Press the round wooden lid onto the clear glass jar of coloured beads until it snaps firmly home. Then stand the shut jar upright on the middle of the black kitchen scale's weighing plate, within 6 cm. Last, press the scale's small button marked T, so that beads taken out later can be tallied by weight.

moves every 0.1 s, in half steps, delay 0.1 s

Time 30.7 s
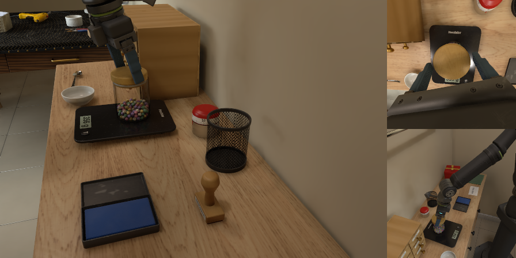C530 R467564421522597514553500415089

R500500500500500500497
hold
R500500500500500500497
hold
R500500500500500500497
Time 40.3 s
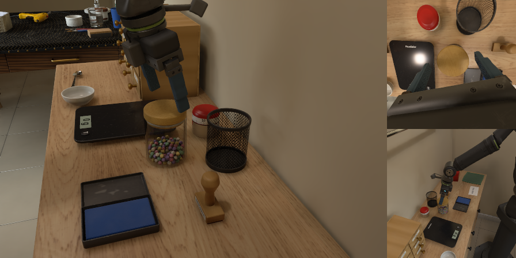C530 R490563386522597514553500415098

R500500500502500501494
hold
R500500500500500500500
hold
R500500500500500500494
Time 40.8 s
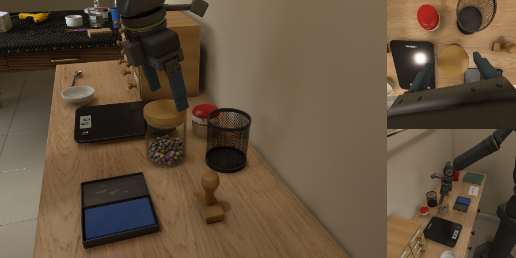C530 R490563386522597514553500415092

hold
R500500500500500500494
hold
R500500500500500500494
hold
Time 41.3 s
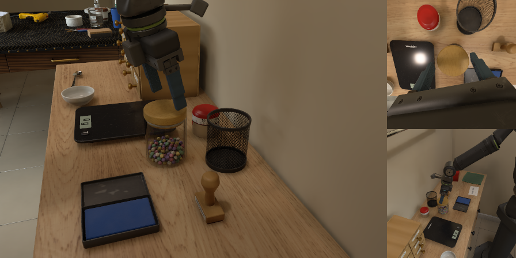C530 R490563386522597514553500415074

R500500500500500500494
hold
R500500500500500500494
hold
R500500500500500500494
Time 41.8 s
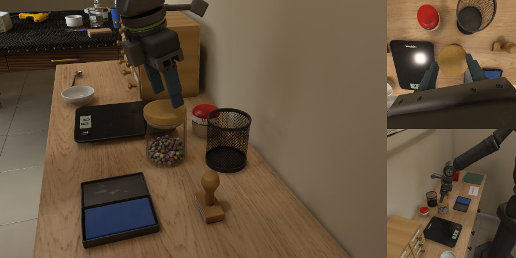C530 R490563386522597514553500415062

hold
R500500500500500500494
hold
R500500500500500500494
hold
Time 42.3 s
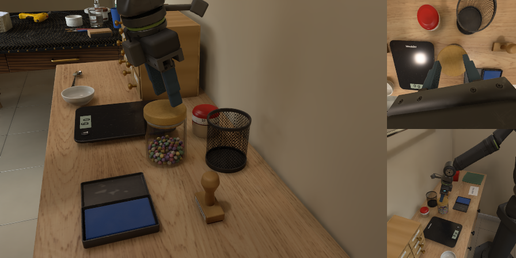C530 R490563386522597514553500415044

R500500500500500500494
hold
R500500500500500500494
hold
R500500500500500500494
